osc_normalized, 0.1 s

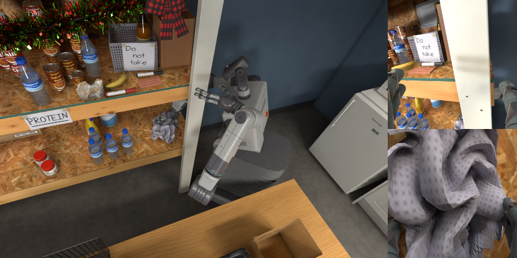R 589 119 726, 32 20 -93, 81 46 37, 126, tips 0 -76 145, 12 75 146, -12 75 146. L 290 278 1293, 90 -43 -7, -44 -87 -23, 126, tips 0 75 145, 12 -74 147, -12 -74 147. Camera 104 1048 1937, 19 -62 -76, -91 -40 10

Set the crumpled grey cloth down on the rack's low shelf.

[0.001, -0.002, 0.004, 0.000, 0.000, 0.000, -0.87, 0.000, 0.000, 0.000, 0.000, 0.000, 0.000, 0.000, 0.000, 0.000, 0.000, 0.000, 0.000, 0.000, 0.000, 0.000, -1.00, 0.000, 0.000, 0.000, 0.000, 0.000, 0.000, 0.000, 0.000, 0.000]
